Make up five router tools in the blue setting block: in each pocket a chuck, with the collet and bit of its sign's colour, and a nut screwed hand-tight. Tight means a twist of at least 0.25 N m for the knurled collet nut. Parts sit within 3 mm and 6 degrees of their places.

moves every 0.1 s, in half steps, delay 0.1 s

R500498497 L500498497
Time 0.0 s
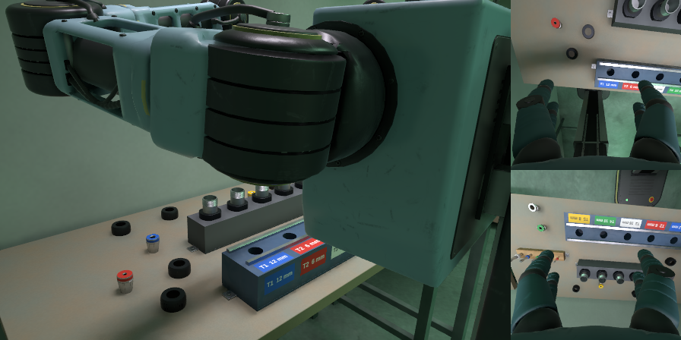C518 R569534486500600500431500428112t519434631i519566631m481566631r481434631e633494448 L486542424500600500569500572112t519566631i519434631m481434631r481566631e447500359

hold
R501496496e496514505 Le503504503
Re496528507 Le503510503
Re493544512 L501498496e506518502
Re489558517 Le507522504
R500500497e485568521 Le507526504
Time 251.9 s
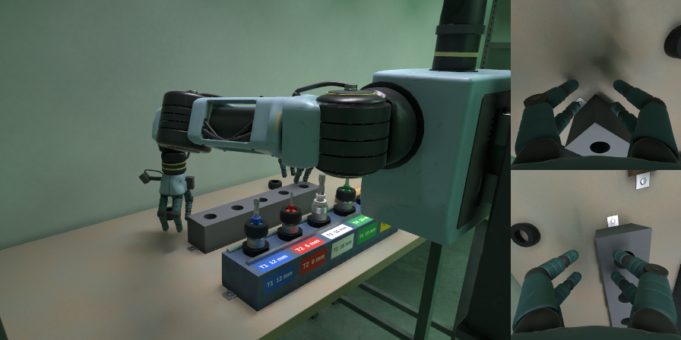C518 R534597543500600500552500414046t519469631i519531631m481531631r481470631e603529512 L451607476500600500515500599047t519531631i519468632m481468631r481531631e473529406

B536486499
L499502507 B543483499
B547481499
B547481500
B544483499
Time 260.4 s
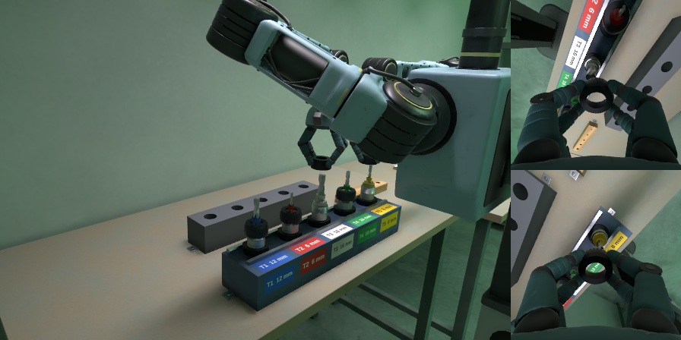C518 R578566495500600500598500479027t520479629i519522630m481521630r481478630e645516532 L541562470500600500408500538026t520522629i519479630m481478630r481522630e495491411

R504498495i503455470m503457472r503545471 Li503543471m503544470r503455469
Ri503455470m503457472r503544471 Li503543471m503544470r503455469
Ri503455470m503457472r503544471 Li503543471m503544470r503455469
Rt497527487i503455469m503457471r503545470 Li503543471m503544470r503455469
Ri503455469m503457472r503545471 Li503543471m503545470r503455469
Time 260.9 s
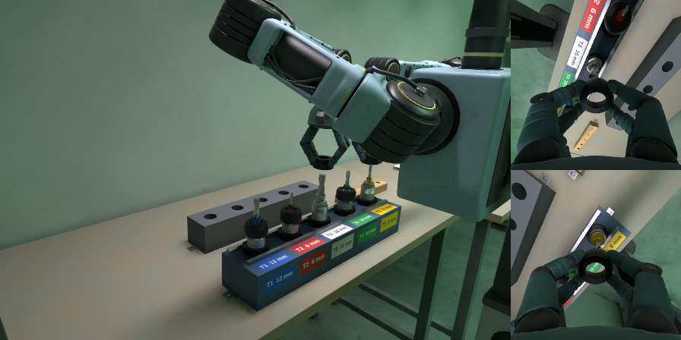C518 R579566494500600500598500479027t520479629i519522630m481521630r481478630e646516532 L542562469500600500408500538026t520522629i519479630m481478630r481522630e496491411

Ri503455469m503457472r503544471 Li503543471m503545470r503455469
Ri503455470m503457472r503544471 Li503543471m503544470r503455469
Ri503455470m503457472r503544471 Li503543471m503544470r503455469
R505502509500494500500i503455469m503457472r503544471 L497502485500490500500i503543471m503544470r503455468
R512506526500482500500i503455469m503457472r503544471 L494506467500476500500i503543471m503545470r503455468
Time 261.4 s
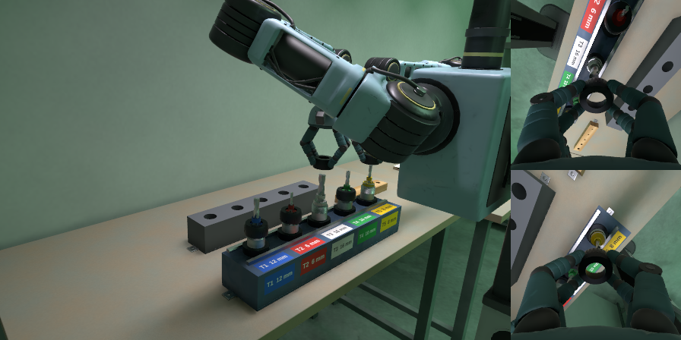C518 R579566494499600500598501479027t519478629i519522630m481521630r481478630e646516532 L542562469500600500408500538026t520522629i519479630m481478630r481522630e496491411

R517516530501472498500i503455469m503457472r503544471 L495518459500462500500i503543471m503545470r503455468
R513528521501466498500i503455469m503457471r503544470 L495530468500452500500i503544471m503545470r503455469
R507544511501464498500i503455469m503457471r503544470 L500552482500450500500i503544471m503545470r503455468
R503560503500464500500i503455469m503457471r503544470 L499572492500448500500i503544471m503545470r503455468
R500568500500464500500i503455469m503457471r503544470 L500582497500448500500i503543471m503545470r503455468
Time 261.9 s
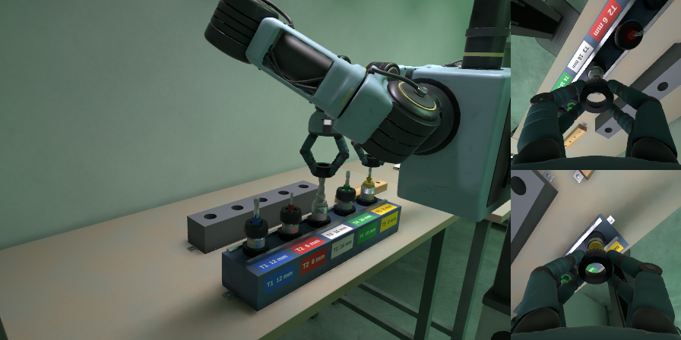C518 R581570499500600500600500495027t519478629i519522630m481521630r481478630e650518531 L542566464500600500401500516026t520522629i519479630m481478630r481522630e494491408

R501566498500464500500i503455469m503457471r503544470 L500582497500448500500i503544471m503545470r503455468
R501558496502464501500i503455469m503457471r503544470 L503572497500448500500i503544471m503545470r503455468
R503548497502464501500i503455469m503457471r503544470 L501558496500448500500i503544471m503545470r503455468
R501536496502470501500i503455469m503457471r503544470 L501544496500458500500i504544471m503545470r503455469
R501524498i503455469m503457471r503544470 L500530497i504544471m504545470r503455469
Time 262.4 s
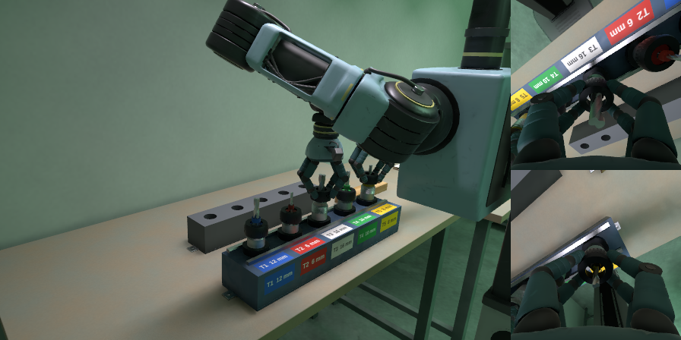C518 R581583499500600500598500522027t519478629i519522630m481521630r481478630e650524532 L541582464500600500402500478026t520522629i519479630m481478630r481522630e495495414

R501514498i503455469m503457471r503544470 Li504544471m504545470r503455469
Ri503455469m504457471r503544470 L501508498i504544471m504545470r503455469
Ri503455469m504457471r504544470 Li504543471m504544470r504455468
Ri503455469m504457471r504544470 L500502497500500500500t498473488i504543471m504544470r504455468
Ri504455469m504457471r504544470 Li504543471m504544470r504455468
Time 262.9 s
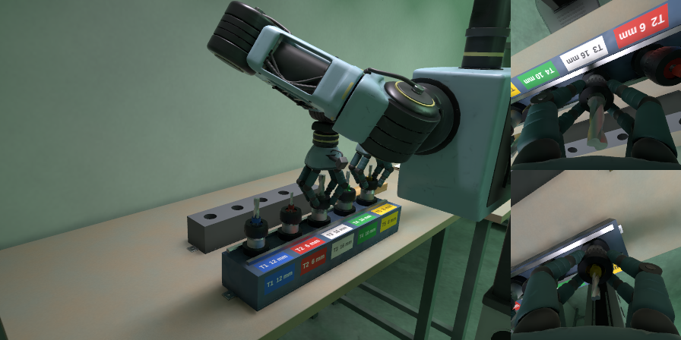C518 R581585499500600500596500528027t519478629i519522630m481521630r481478630e650525532 L541585464500600500405500470026t520522629i519479630m481478630r481522630e495496414

Ri504455469m504457471r504544470 Li504543471m504544470r504455468
Ri504455469m504457471r504544470 Li504543471m504544470r504455468
R500500497500524500500i504455469m504457471r504544470e499494502 L500502497500524500500i504543471m504544470r504455468
R500502497500568500500i504455469m504457471r504544470 L500502497500566500500i504544471m504544470r504455468e499506502
R500502497500610500500i504455469m504457471r504544470 L500502497500608500500i504544471m504544470r504455468
R500502497500638500500i504455469m504457471r504544470 L500502497499634502500i504543471m504544470r504455468
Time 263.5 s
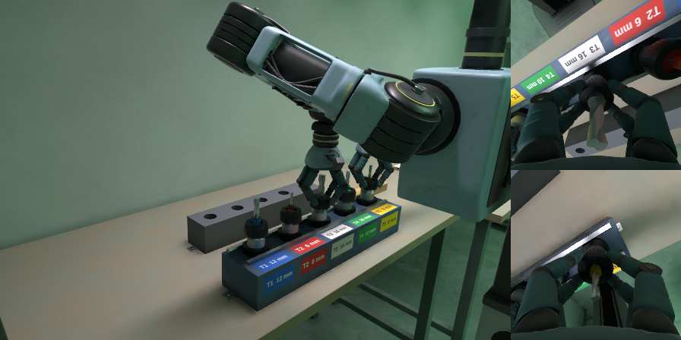C518 R581585499500600500600500503027t519478629i519522630m481521630r481478630e649524532 L541585464500600501400500495026t520522629i519479630m481478630r481522630e494496414

R501502498500650500500i504455469m504457471r504544470 L500502497499646502500i504543471m504544470r504455468
R501502498500654500500i504455469m504457471r504544470 L501502498499650502500i504543471m504544470r504455468
R501502498500656500500i504455469m504457471r504544470e500502500 L501502498500652500500i504543471m504544470r504455468e493516499
R501502498500656500500i504455469m504457471r504544470 L501502498500652500500i504543471m504544470r504455468
R501502498500656500500i504455469m504457471r504544470 L501502498500652500500i504543471m504544470r504455468
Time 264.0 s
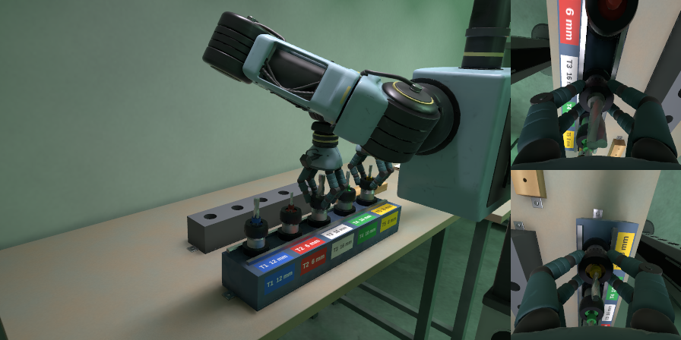C518 R581585499500600500565500424027t519478629i519522630m481521630r481478630e650526532 L541585464500600500432500573026t520522629i519479630m481478630r481522630e493499414

R501502498501656498500i504455469m504457471r504544470 L501502498500652500500t497473489i504543471m504544470r504455468
R501502498501656498500i504455469m504457471r504544470 L501502498500652500500i504543471m504544470r504455468
R501502498501656498500i504455469m504457471r504544470e497502500 L501502498500652500500i504543471m504544470r504455468e496516502
R501502498500656500500i504455469m504457471r504544470 L501502498502652501500i504543471m504544470r504455468
R501502498500654500500i504455469m504457471r504544470 L501502498502654501500i504543471m504545470r504455468
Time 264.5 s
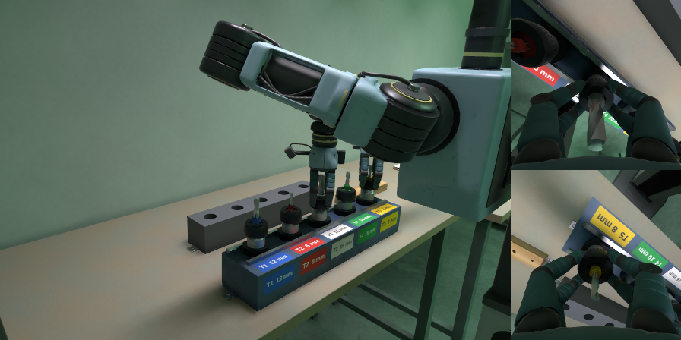C518 R581586499500600500459500409027t519478629i519522630m481521630r481478630e650526532 L541585464501600500534500594027t519522630i519479630m481478630r481522630e491503413

R501502498500654500500i504455469m504457471r504545470 L504502498500654500500i504543471m504545470r504455468
R501502498500656500500i504455469m504457471r504545470e497502500 L504502498500654500500i504543471m504544470r504455468e497512503
R501502498500656500500i504455469m504457471r504544470 L504502498500652500500i504543471m504545470r504455468
R501502498500656500500i504455469m504457471r504545470 L503502497500652500500i504544471m504545470r504455468
R501502498498656499500i504455469m504457471r504545470 L503502497500652500500i504544471m504545470r504455468
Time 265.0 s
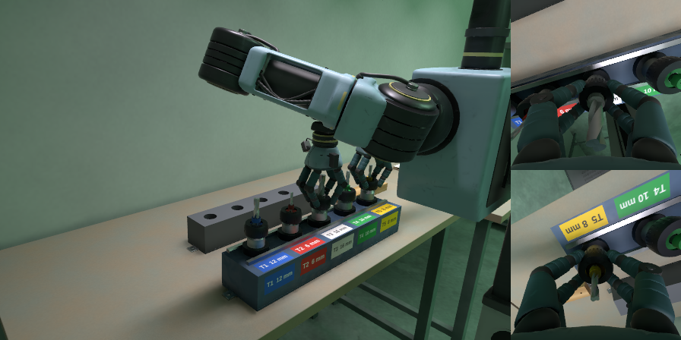C518 R581586499499600500401500488027t519478629i519522630m481521630r481478630e650527532 L541585464500600500598500522027t519522630i519479630m481478630r481522630e490505413

R503502497498656499500i504455469m504457471r504545470 L503502497500652500500i504544471m504545470r504455468e497512500
R503502497498656499500i504455469m504457471r504545470e500502500 L503502497500652500500i504543471m504545470r504455468
R503502497500656500500i504455469m504457471r504544470 L503502497500652500500i505543471m504545470r504455468
R503502497500656500500i504455469m504457471r504544470 L503502497500652500500i505543471m504545470r504455468
R503502497500656500500i504455469m504457471r504545470 L501502496500652500500i505543471m504545470r504455468
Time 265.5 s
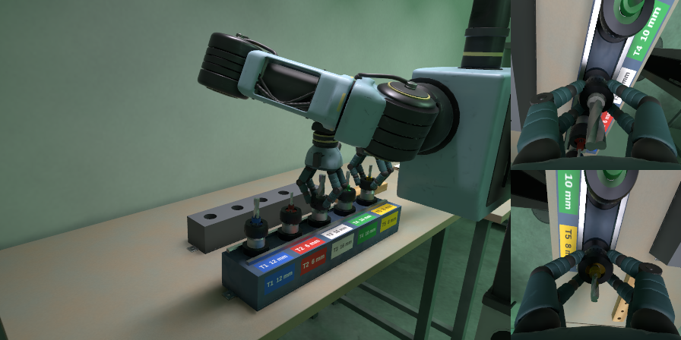C518 R581586499500600500438500579027t519478629i519522630m481521630r481478630e650528532 L541585464500600500571500430027t519522630i519479630m481478630r481522630e490507413

R503502497500656500500i504455469m504457471r504544470 L501502496500652500500i505544471m505545470r504455468
R503502497500654500500i504455469m504457471r504544470e500504500 L501502496500652500500i505543471m505545470r504455468e498508499
R500502497500654500500i504455469m504457471r504544470 L501502496500652500500i505543471m505545470r504455468
R500502497500654500500i504455469m504457471r504545470 L501502496500654500500i505544471m505545470r504455468
R500502497500632500500i504455469m504457471r504545470 L500502497500630500500i505544471m505545470r504455468
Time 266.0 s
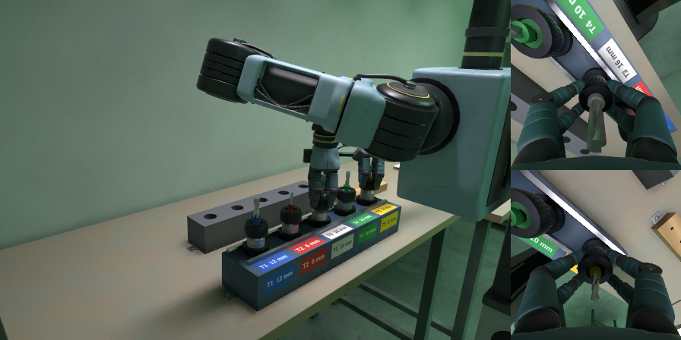C518 R581586499500600500534500594027t519478629i519522630m481521630r481478630e650529531 L542585464500600500479500402027t519522630i519479630m481478630r481522630e489509413

R500502497500588500500i504455469m504457471r504545470 L500502497500586500500i505543471m505545470r504455468
R500502497500546500500i504455469m504457471r504545470 Li505543471m505545470r504455468
Rt498527488i504455469m504457471r504545470 Li505543471m505545470r505455468
Ri504455469m504457471r504545470 Li505543471m505545470r505455468
Ri504455469m504457471r504545470 Li505543471m505545470r505455468
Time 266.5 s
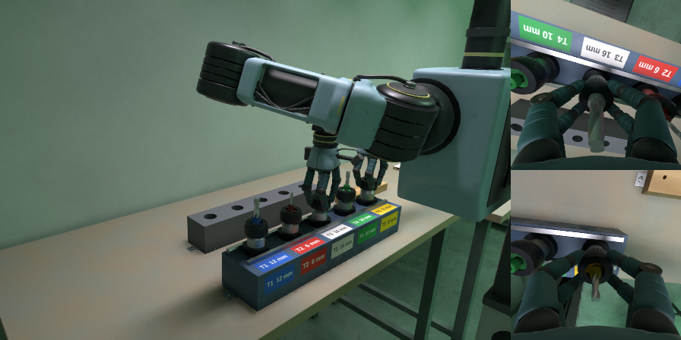C518 R581586499500600500567500574027t519478629i519522630m481521630r481478630e650529531 L542585464500600501445500416027t519522630i519479630m481478630r481522630e489510413

Ri504455469m504457471r504545470 Li505543471m505545470r505455468
R500498497500500500500i504455469m505457471r504545470 L500498497500500500500i505543471m505545469r505455467
Ri504455469m505457471r504545470 Li505543471m505545469r505455467
Ri504455469m505457471r504545470 Li505543471m505545469r505455467
Ri504455469m505457471r504545470 Li505543471m505545470r505455468
Ri504455469m505457471r505545470 Li505543471m505545470r505455468
Ri504455469m505457471r505545470 Li505543471m505545469r505455467
Ri505455469m505457471r505545470 Li505543471m505545469r505455467
Ri505455469m505457471r505545470 Li505543471m505545469r505455467
Rt499520492i502465482m502467483r502534482 L500500497t499480493i502533483m502535482r502465481
R500500497500498500500t499506499i501489497m501490497r501511497 L500502497500498500500t499494499i501511497m501511497r501489497
R500502497500494500500t500499500i500501500m500501500r500499500 L500504497500496500500t500501500i500499500m500499500r500501500
R500502497500488500500t500497500i500503500m500503500r500497500 L498504496500490500500t500503500i500497500m500497500r500503500
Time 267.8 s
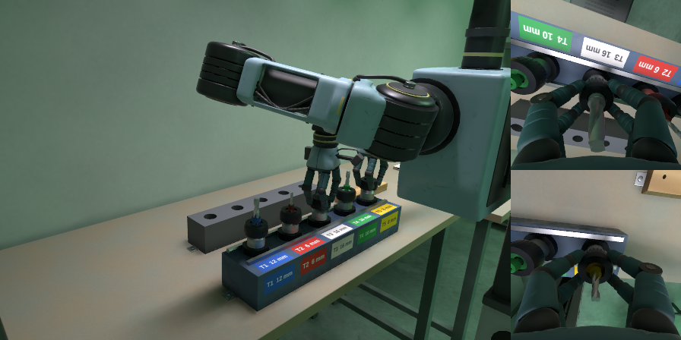C518 R581586499500600500567500575029t520478630i519523630m481522630r481476630e650529531 L542585464500600500446500416028t520523630i519478630m481477630r481523630e489510413

R500504497500474500500t500495500i500505500m500506500r500495500 L500504497500474500500t499505500i500494500m500495500r500505500
R501502498500438500500t499492500i500507500m500509500r500493500 L500504497500438500500t499509500i500491500m500493500r500507500
R501502498500400500500t499491501i500508500m500509500r500492500 L500502497500400500500t499509500i500491500m500493500r500507500
R501498498500370500500t499495501i500505500m500506500r500495500 L500500497500372500500t499505500i500494500m500495500r500504500e502494501
R501498498499356502500m500502501r500498501 L503498497500358500500t500501501i500498501m500498501
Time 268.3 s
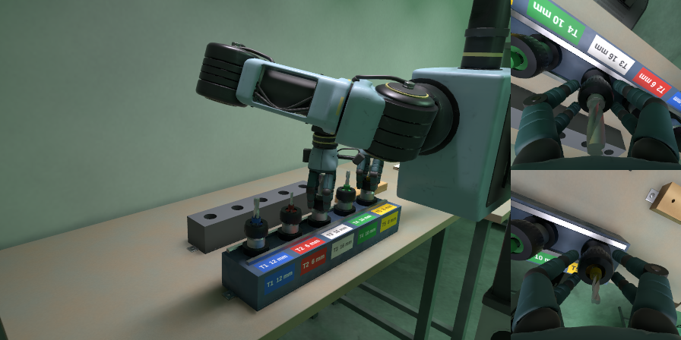C518 R581586499500600500537500593047t519468630i519531631m481531630r481469630e650530531 L541586464500600500477500403047t519532630i519469631m481469631r481531631e489510413

R500498497499352502500i500500501 L501498498500352500500t500499501
R501500498500350500500e497492500 L501498498500350500500
R501500498500350500500 L498500499500350500500e503490500
R501500498500350500500 L500500497500350500500
R500498497500350500500 L500498497502350501500
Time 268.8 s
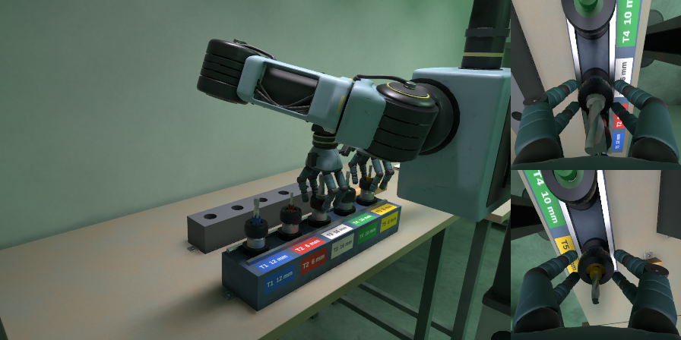C518 R581586499500600500443500582048t519468631i519532631m481532631r481468631e650529531 L541586464500600499568500427048t519532631i519468631m481468631r481532631e489509413

R500498497500350500500 L503498497502350501500
R500498497500350500500e497494500 L501498498502350501500e505492504
R501500498500350500500 L501500498500350500500
R501500498500350500500 L501500498500350500500
R501500498500348500500 L500500497500350500500e504488501
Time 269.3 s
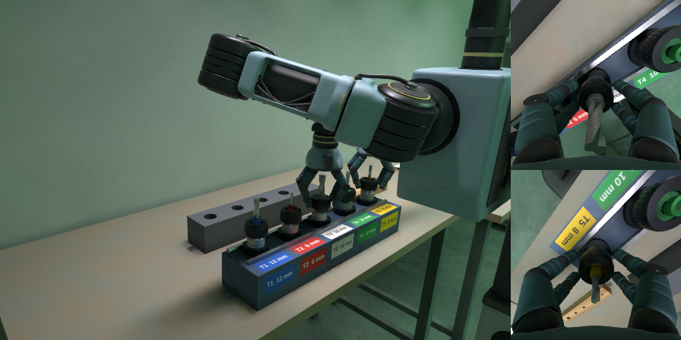C518 R581586499500600500400500496048t519468631i519532632m481532631r481468631e650528532 L541586464500600500598500518048t519532631i519468632m481468632r481532631e490507413

R500500497500348500500 L500500497500350500500
R500498497500348500500e499492502 L500500497500352500500
R500498497500350500500 L501498498500352500500
R501498498500350500500 L501498498500350500500
R501500498500350500500 L501500498500350500500e506486502
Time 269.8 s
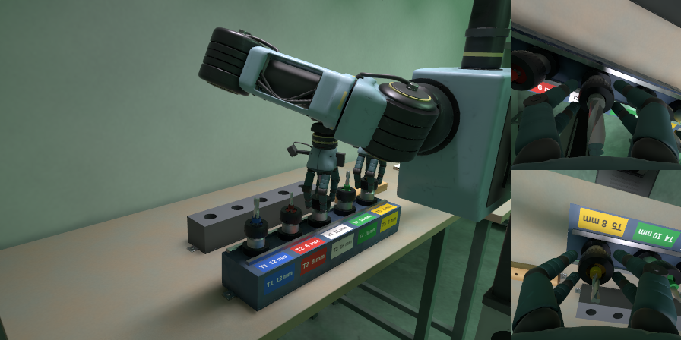C518 R581586499500600500450500414048t519468631i519532632m481532631r481468631e650527532 L541586464500600500539500592048t519532631i519468632m481468632r481532631e490505413

R501500498500350500500 L501500498500350500500
R501500498500350500500e497494500 L501500498500350500500
R500498497500350500500 L501498498499350502500
R500498497500350500500 L500498497500350500500
R500498497502348501500 L500500497500350500500
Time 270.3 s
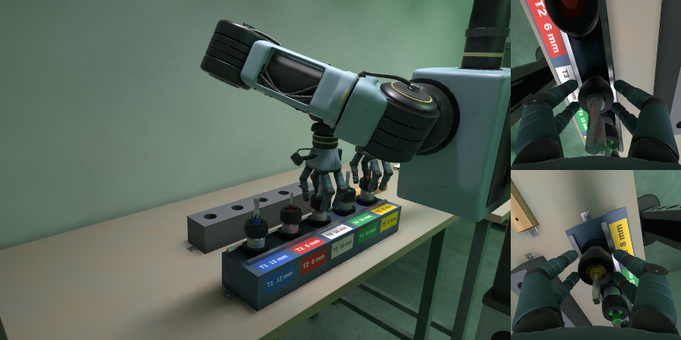C518 R581586499500600500546500411048t519468631i519532632m481532631r481468631e650526532 L542586464500600500443500582048t519532631i519468632m481468632r481532631e491502414

R501500498502348501500e500494500 L500500497500350500500e509484502
R501500498502348501500t500507501i500492500m500493500r500507500 L501500498500350500500t500493500i500508500m500508500r500493501
R501500498500350500500t500501500i500497499m500498499r500503499 L501498498500350500500t500496500i500507499m500507499r500494500
R501498498500360500500t500511498i500483496m500483496r500517496 L501498498500362500500t500484496i500524493m500524493r500477494
R500498497500400500500t500505500i500494500m500495500r500505500 L500498497500402500500t500495500i500506500m500506500r500495500
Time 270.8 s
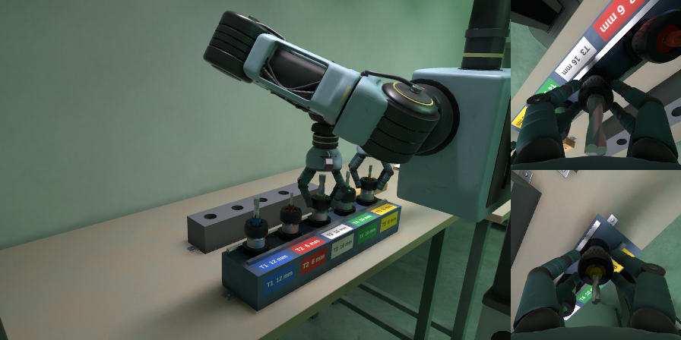C518 R581586499500600500600500491041t519471631i519528631m481529631r481472631e650526532 L541586464500600500400500497038t519527631i519473631m481473631r481527631e493499414

Rr500504500 L500500497500444500500t500499500i500499500m500499500r500501500
Rt500506499i500489498m500490498r500511498 Lt500489497i500519494m500518494r500481494
R501500498500502500500t500519493i500469486m500470487r500531487 L500500497500502500500t500476490i500538481m500537481r500463481
R501500498500546500500t500523490i500463481m500464482r500536482 L500500497500546500500t500468484i500547469m500547469r500453470
R501500498500592500500i500465482m500466483r500535483e500498500 L500498497500592500500t499470485m500545470
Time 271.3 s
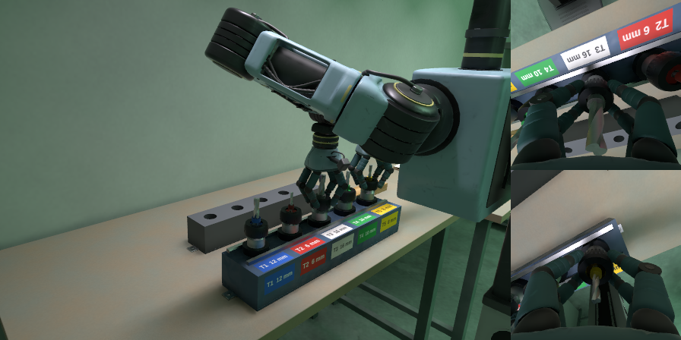C518 R581586499500600500598500520029t519477630i519522631m481523630r481477630e650526532 L541586464500600500405500469027t520521629i519478630m481478630r481522630e493498414

R500498497500628500500 L500498497500628500500
R501498498500646500500t499524490i500462478m500463480r500538479 L501498498500646500500t498472486i500545470m500544471
R501498498500652500500t499526488i500458474m500459476r500542475 L501498498500650500500e494512501
R501498498500652500500t499529485i500455469m500455471r500545470 L501498498500652500500
R501498498501652498500 L501498498502654501500
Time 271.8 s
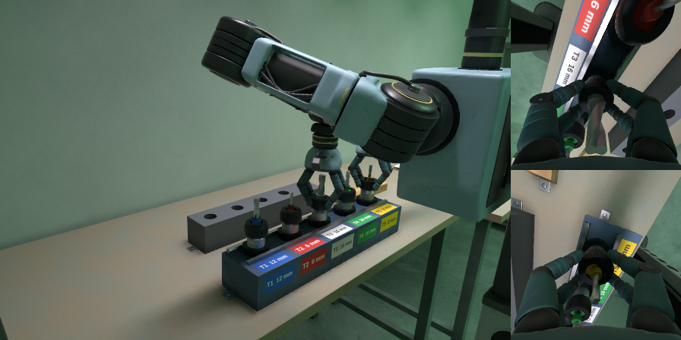C518 R581586499500600500582500442028t519477630i519522631m481523630r481477630e650526532 L541586464501600500412501547027t520521629i519478630m481479630r481522630e492501414

R501498498501654498500r500545471e499500502 L501498498502654501500
R501498498501654498500 L501498498502654501500
R501498498501654498500 L501498498500654500500
R501498498500654500500 L501498498500654500500e496510499
R501498498500654500500 L501498498500654500500
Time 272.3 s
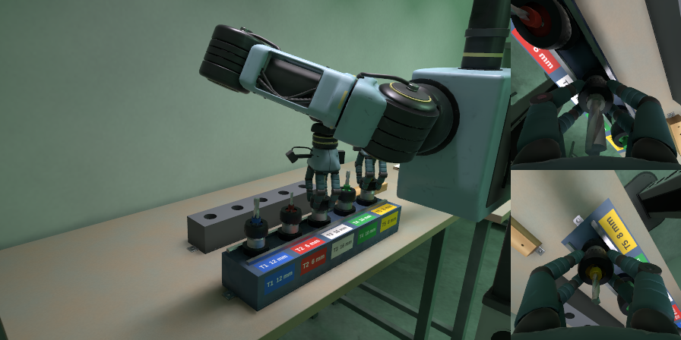C518 R581586499500600500494500400028t519478630i519522631m481522630r481478630e650527532 L541586464500600500495500600027t520521629i519478630m481479630r481522630e491504413

R501498498501654498500 L501498498502654501500
R501498498501654498500e494498501 L501498498500652500500
R501498498501652498500 L501498498500652500500
R501498498500652500500 L501498498500652500500e496510499
R501498498500654500500 L501498498501654498500
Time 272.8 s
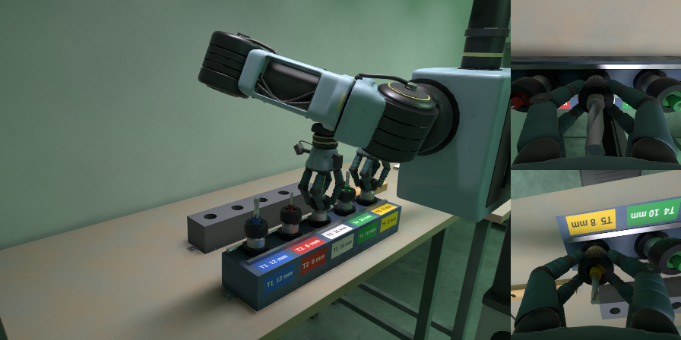C518 R581586499500600500412500453028t519478630i519522631m481522630r481478630e650527532 L541586464500600499582501557027t520521629i519478630m481478630r481522630e490506414

R501498498500654500500 L501498498501654498500
R501498498500654500500 L501498498501654498500e498508499
R501498498500654500500 L501498498500654500500
R501498498500654500500 L501498498500654500500
R501498498498654499500e497500500 L501498498500654500500
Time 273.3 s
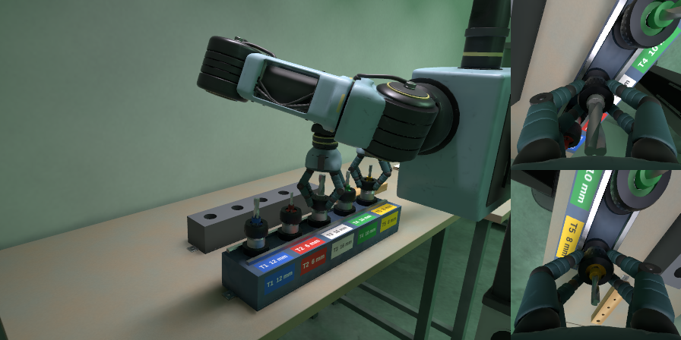C518 R581586499500600500414499551028t519478630i519522630m481522630r481478630e650529531 L541586464500600500591500459027t520521629i519478630m481479630r481522630e490508413

R501498498498654499500 L501498498500654500500
R501498498500654500500 L501498498500654500500e498504499
R501498498500652500500 L501498498500654500500
R501498498500652500500 L501498498498652499500
R501498498500654500500 L501498498498652499500
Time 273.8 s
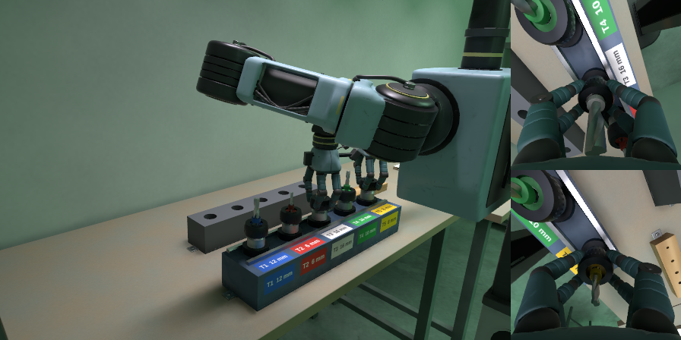C518 R581587499500600500509500600028t519477630i519522630m481522630r481478630e650530531 L541586464500600500503500400027t520521629i519478630m481479630r481522630e489510413

R501498498500644500500 L501498498500642500500e498506499
R501498498502604501500 L501498498500604500500
L501498498500560500500
Rt499528487
R501498498500508500500t499523491i501461478m501462479r501538479 Li501545469m501544471r501456470
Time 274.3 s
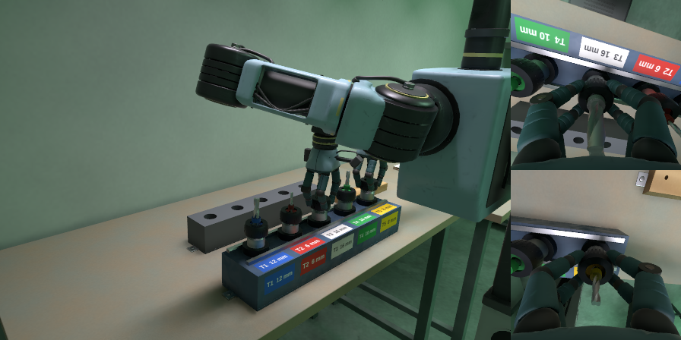C518 R581587499500600500567500574028t519477630i519522630m481522630r481478630e650531531 L541586464500600500442500418027t520521629i519478630m481479630r481522630e489511413

Rt499519493i501466482m501467483r501534483
Ri501466482m501467483r501534483
Ri501466482m501467483r501534483
Rt500515495i500473488m500474489r500527489 Lt499480492i501535482m501534483r501466483
R501498498499496502500t500505499i500492498m500492498r500508498 L501498498500498500500t500494499i500511497m500511497r500489497
R501498498499494502500t500499500i500501500m500501500r500499500 L501498498500494500500t500501500i500499500m500499500r500501500
R500498497500488500500t500497500i500503500m500504500r500497500 L501498498500488500500t500503500i500497500m500497500r500503500
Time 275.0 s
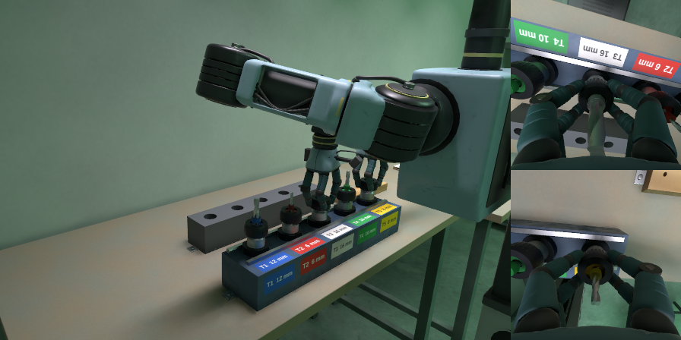C518 R581586499500600500567500574031t519476630i519523631m481524630r481476631e650531531 L541586464500600500441500419030t520523630i519477631m481477630r481523630e489510413

R500500497502474501500t500495500i500506500m500506500r500495500e499490502 L501500498500474500500t499505500i500495500m500494500r500505500
R500500497502438501500t499492500i500509500m500508500r500493500 L503500497500438500500t499508500i500492500m500492500r500508500
R501500498500400500500t499494501i500508500 L501500496500398500500t499509501i500491500m500491500r500508500
R501498498500370500500i500504500 L501498496500370500500t499506501i500495500m500495500e503494503
R501498498500356500500 L500498497500356500500t499502501r500502501
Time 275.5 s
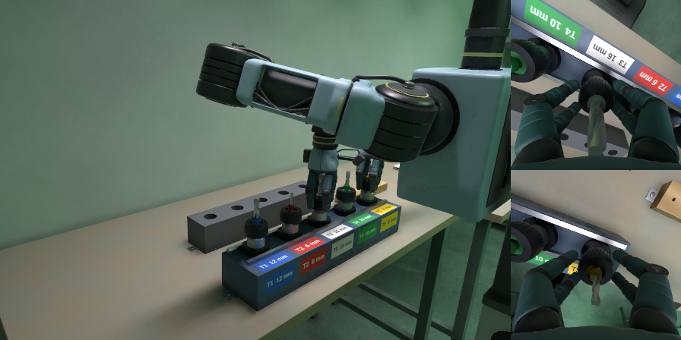C518 R581587499500600500530500595048t518468631i519532631m481532630r481469631e650530531 L541586464500600500482500402049t519533631i519468631m481468630r481532631e489510413

R501498498500350500500 L501498498500352500500
R501500498500350500500 L501500498500350500500t500499500e503492503
R501500498500348500500m500500501 L501500498500348500500r500499500
R500498497500348500500e499494502 L500500497500348500500m500500501
R500498497500348500500 L500498497502348501500
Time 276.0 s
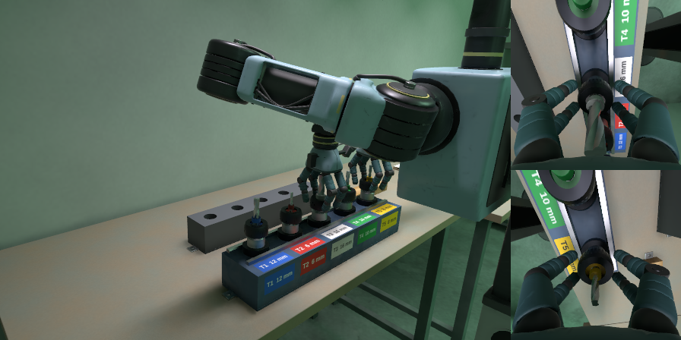C518 R581587499500600500444500583048t518467631i519532631m481532631r481468631e650529531 L542586464500600499565500424048t519532631i519468631m481468630r481532631e489509413

R500498497500350500500 L500498497502348501500e503490500
R501500498500350500500 L501498498500350500500
R501500498500350500500e502492501 L501500498500350500500
R501500498500348500500 L501498498500350500500
R500498497500348500500 L500500497500348500500e504488501
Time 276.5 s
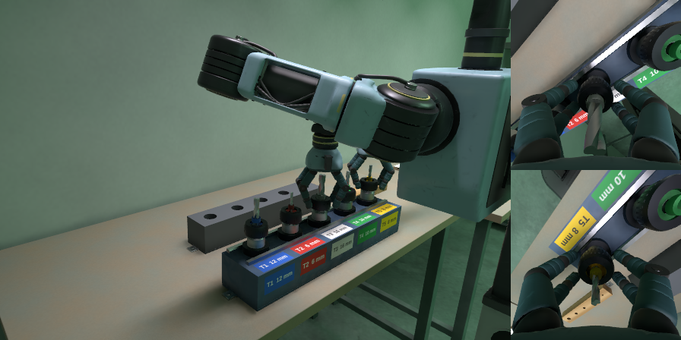C518 R581587499500600500401500487048t518467631i519532631m481532631r481468631e650528532 L541586464500600500597500525048t519532631i519468631m481468631r481532631e490507413

R500498497500348500500 L500500497500348500500
R500498497500350500500 L500500497500348500500
R501498498500350500500e496496499 L501498498500348500500
R501500498500350500500 L501498498500350500500
R501500498500348500500 L501498498500350500500
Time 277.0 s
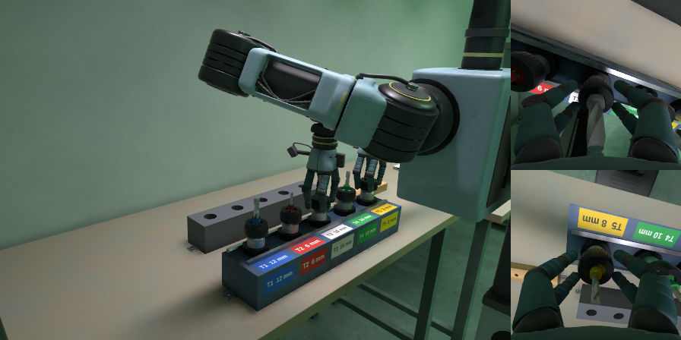C518 R581586499500600500449500414048t518467631i519532631m481532631r481468631e650528532 L541586464501600500540500592048t519532631i519468631m481468631r481532631e490506413

R501500498500348500500e497492500 L501500498499350502500e506486505
R501498498500348500500 L501500498499348502500
R500498497500350500500 L501500498499348502500
R501498496500350500500 L501498498500348500500
R500498497502350501500 L500498497500350500500e507482501
